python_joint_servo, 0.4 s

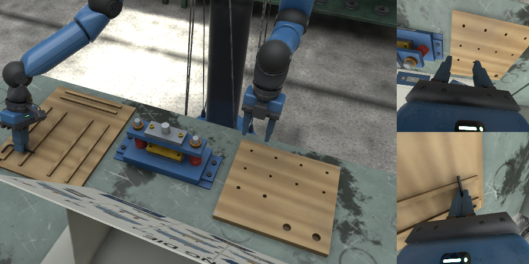R joints 40 29 49 14 -55 56, 565 -565 12, 43 -10 -90, 88 -19 44, 5. L joints -12 11 102 0 -105 -1, 517 119 143, 15 -3 -99, 23 97 0, 50. Torso joints 825. Base. Camera 1143 49 842, -65 -9 -75, -14 99 1
right.servo_j([0.700, 0.501, 0.849, 0.253, -0.956, 0.976])
right.gripper.move(0.005)
left.servo_j([-0.215, 0.198, 1.784, 0.002, -1.829, -0.013])
left.gripper.move(0.050)
torso.move(0.825)
base.move(0.000, 0.000, 0.000)

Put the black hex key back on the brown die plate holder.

right.servo_j([0.704, 0.476, 0.918, 0.247, -0.999, 0.985])
right.gripper.move(0.018)
